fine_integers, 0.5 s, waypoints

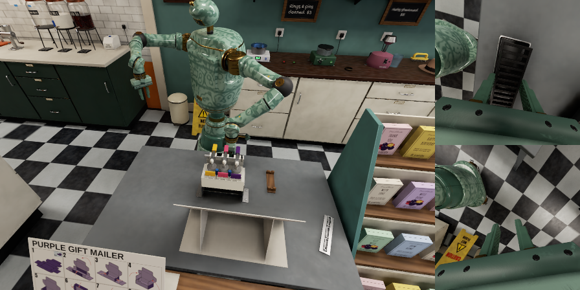R 459 -137 235, -1 0 -100, 100 1 -1, 30. L 259 451 50, 0 -1 -100, 71 70 -1, 47. Base. Camera 835 1062 858, -47 -59 -66, -79 62 1
45947,-13678,23523,-22082,-22248,72,2982,25895,45124,4955,12062,28939,-156,4708,0,0,0

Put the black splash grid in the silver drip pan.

45936,-13673,23531,-22082,-22248,70,2982,25542,45102,3798,12055,28937,-175,4255,-4,-17,1
